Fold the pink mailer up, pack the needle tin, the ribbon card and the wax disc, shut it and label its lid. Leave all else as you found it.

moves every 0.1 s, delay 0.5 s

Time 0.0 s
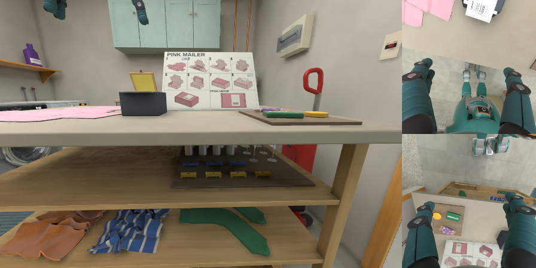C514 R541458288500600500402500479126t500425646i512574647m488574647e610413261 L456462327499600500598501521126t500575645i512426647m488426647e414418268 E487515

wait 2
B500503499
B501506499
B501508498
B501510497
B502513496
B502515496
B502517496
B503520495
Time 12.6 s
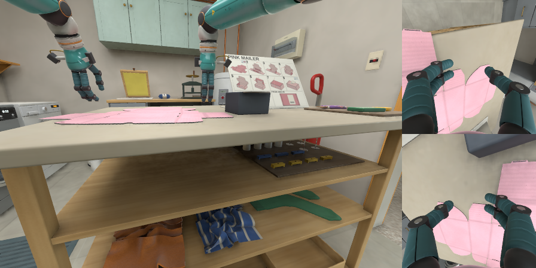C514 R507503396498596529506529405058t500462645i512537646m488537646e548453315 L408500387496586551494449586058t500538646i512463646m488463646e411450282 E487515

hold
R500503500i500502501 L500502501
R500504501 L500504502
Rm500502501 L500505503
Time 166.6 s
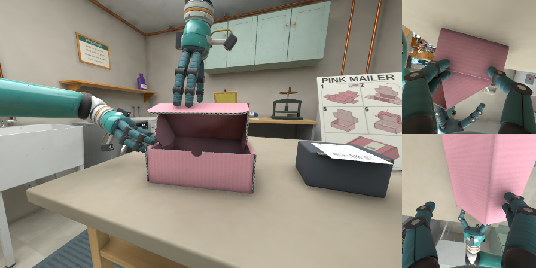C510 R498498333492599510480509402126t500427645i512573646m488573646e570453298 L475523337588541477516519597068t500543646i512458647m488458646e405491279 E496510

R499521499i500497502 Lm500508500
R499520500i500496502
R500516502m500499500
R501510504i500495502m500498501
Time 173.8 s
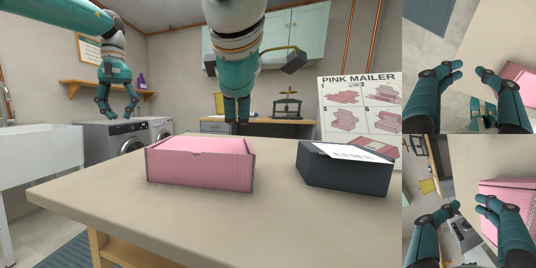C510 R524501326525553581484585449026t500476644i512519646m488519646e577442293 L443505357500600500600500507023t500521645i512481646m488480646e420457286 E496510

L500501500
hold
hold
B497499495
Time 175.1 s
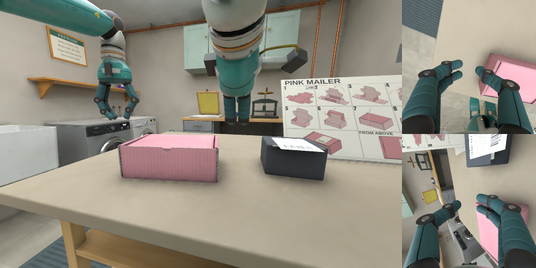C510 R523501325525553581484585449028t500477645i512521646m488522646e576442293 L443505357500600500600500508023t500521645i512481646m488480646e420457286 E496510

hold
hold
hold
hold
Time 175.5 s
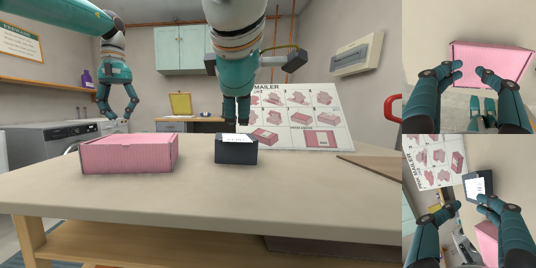C510 R523500325525553581484585449028t500477645i512521646m488522646e576442294 L443505357500600500600500508023t500521645i512481646m488480646e419457287 E496510

hold
hold
R501518502505500498500e486502503
R503536503511499497500e472506506
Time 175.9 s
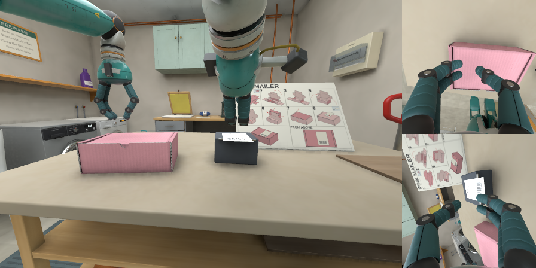C510 R523501325525553581484585449028t500477645i512521646m488522646e577442293 L443505357500600500600500508023t500521645i512481646m488480646e420457286 E496510

R502543503513499496500e463511508
R503540506512499497500e464515507
R504529518507499498500e481513504
R505515529503500499500e500507502
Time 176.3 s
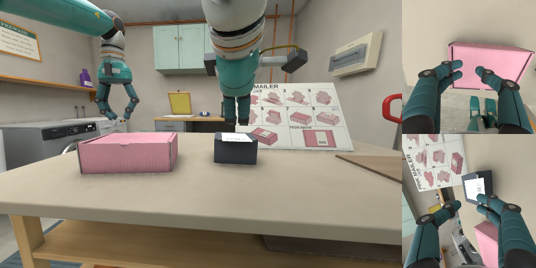C510 R524504326526550582485586452028t500477645i512521646m488522646e574442294 L443505357500600500600500508023t500521645i512481646m488480646e420457286 E496510

R504505526e505500500
R503503516t500503500i500496500m500496500e505500500
R501500508t500504500
Ri500495500m500496500
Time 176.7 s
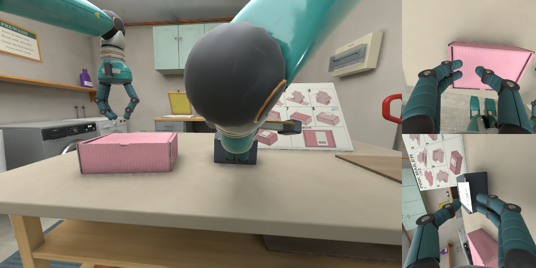C510 R525520330527535590490594466028t500477645i512522646m488522646e561448297 L443505357500600500600500508023t500521645i512481646m488480646e420457286 E496510

Rt500504500i500495500m500496500
Rt500504500i500496500m500496500
Ri500495500m500496500
Rt500504500i500495500m500496500
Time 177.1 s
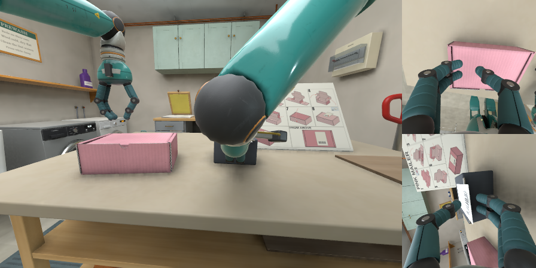C510 R527521338527534590490594467024t500479645i512519646m488519646e563449297 L443505357500600500600500508023t500521645i512481646m488480646e420457286 E496510

Rt500504500i500495500m500496500
Ri500495500m500496500
Rt500504500i500495500m500496500
Rt500504500i500495500m500495500
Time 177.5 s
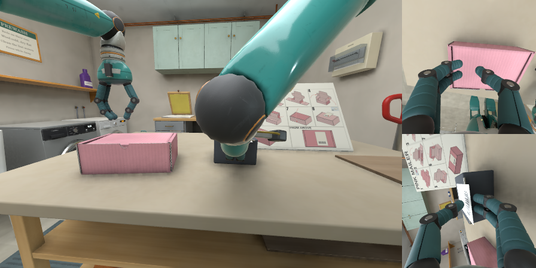C510 R526521338527534590490594467015t500483645i512514646m488515646e563449297 L443505357500600500600500508023t500521645i512481646m488480646e420457286 E496510

Ri500495500m500495500
Rt500504500m500495500
Rt500504501m500496500
Rt500502499i500497499m500498499
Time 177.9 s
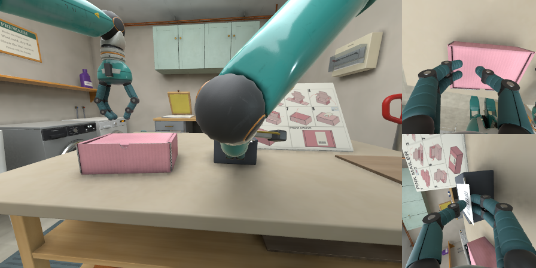C510 R526521338527534590490594467005t500487645i512509647m488511646e563449297 L443505357500600500600500508023t500521645i512481646m488480646e420457286 E496510

Rt500506497i500494497m500496498
R500500501t500509494i500491495m500493496
Rt500509495m500494497
Rt500510496i500492497m500493497
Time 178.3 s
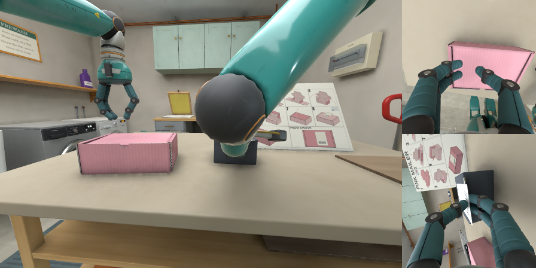C510 R526521338527534590490594467000t500490646i512506647m488506647e563449297 L443505357500600500600500508023t500521645i512481646m488480646e420457286 E496510

hold
hold
hold
hold
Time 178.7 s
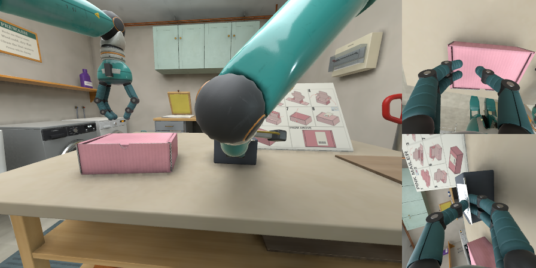C510 R526521339527534590490594467000t500491644i512504646m488505646e563449297 L443505357500600500600500508023t500521645i512481646m488480646e420457286 E496510

R499500500
hold
hold
R499491502
R499481503
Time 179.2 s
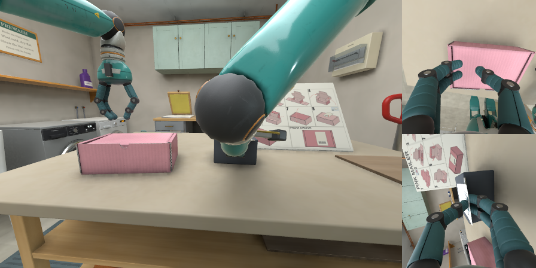C510 R526521338527534590490594467000t500492645i512504647m488505646e563449297 L443505357500600500600500508023t500521645i512481646m488480646e420457286 E496510

R499473504 L500499499
R500470504
R501468504e511477491 L500500499500501500500
R498471504e506479492
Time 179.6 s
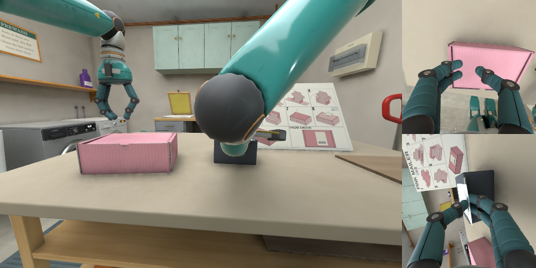C510 R526520339527534590490594467000t500492645i512504647m488506646e563448297 L443505357500600500600500508023t500521645i512481646m488480646e420457286 E496510

R482481503500499500500e490487495 L501500500
R465491502500497500500 L501500500
R457496502500497500500
R457496502500497500500
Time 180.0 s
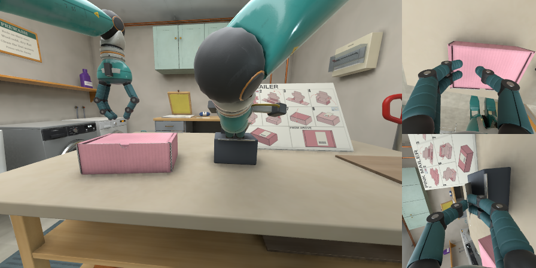C510 R526507340527534590490594467000t500492645i512504647m488505646e568439293 L443505356500600500600500507023t500521645i512481646m488480646e419457286 E496510

R458497502500497500500e468504499 L501500499500501500500
R458497502500497500500e468503497
R457497502500496500500e469504496 L500500499
R457497502500496500500
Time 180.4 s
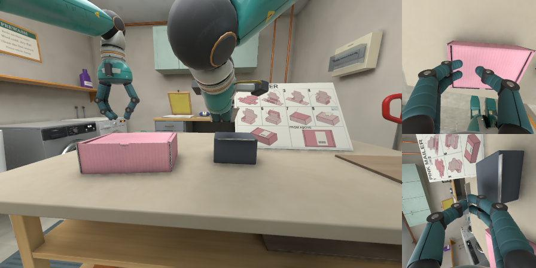C510 R513501342524534591491594467000t500492645i512504647m488505646e560436293 L443505356500600500600500507023t500521645i512481646m488480646e419457286 E496510

R458496502500496500500
R458496502500497500500 L501499500
R458497502500497501500 L501500499
R458499502500496501500 L501500499500501500500
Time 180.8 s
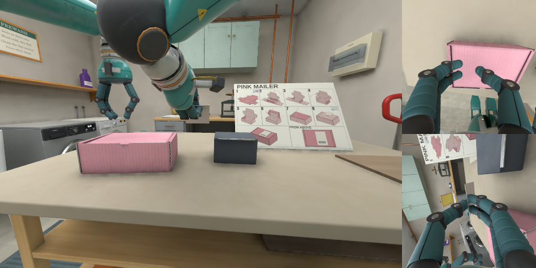C510 R494500343520534592493594466000t500492645i512504647m488505646e545438292 L443505356500600500600500506023t500521645i512481646m488480646e419457286 E496510

R461507501500496500500 L500500500
R467515500500497500500
R481512499500498500500
R494504499
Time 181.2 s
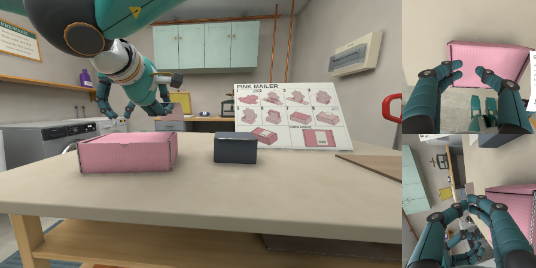C510 R473498344515535593494594466000t500492645i512504647m488505646e532442289 L444505356500600500600500506023t500521645i512481646m488480646e419456286 E496510

hold
hold
hold
hold
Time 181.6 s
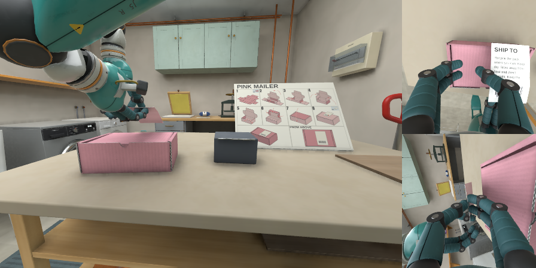C510 R461502344512535593496594465000t500492645i512504647m488505646e522449286 L444505356500600500600500505023t500521645i512481646m488480646e419456286 E496510

L499500500
hold
hold
hold
